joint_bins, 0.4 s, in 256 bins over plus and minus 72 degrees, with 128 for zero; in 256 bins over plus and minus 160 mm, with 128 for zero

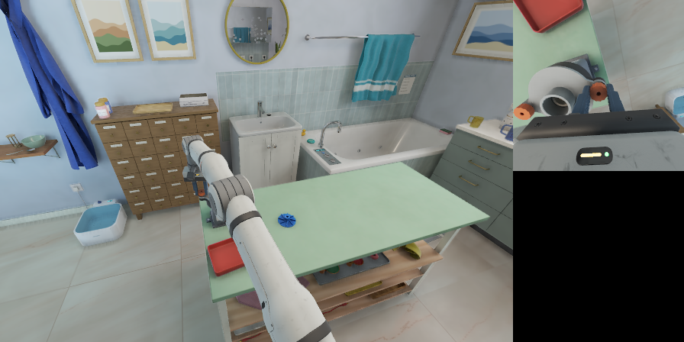R joints -16 66 34 0 81 -157, 782 208 998, 0 0 -100, 13 99 0, 29. Torso joints 547. Camera 10 132 1598, 81 -18 -55, -21 -98 0

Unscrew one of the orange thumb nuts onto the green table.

128 128 128 128 128 114 0 128
